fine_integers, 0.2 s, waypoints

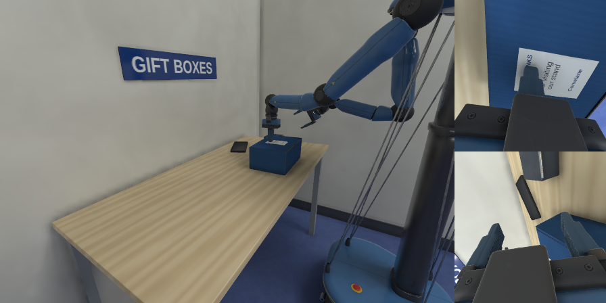R 525 -261 221, 85 -6 -53, -53 4 -85, 90. L 616 -3 143, 0 0 -100, -100 -2 0, 0. Base. Camera 156 1139 471, 53 -79 -31, -83 -55 -4
52477,-26149,22124,-15534,16735,-9274,8994,61560,-303,14267,-22443,21970,-24,0,0,0,0

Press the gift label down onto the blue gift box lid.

52523,-26109,22094,-15526,16763,-9290,8994,61563,-296,14074,-22450,21987,-16,0,-3,-2,2
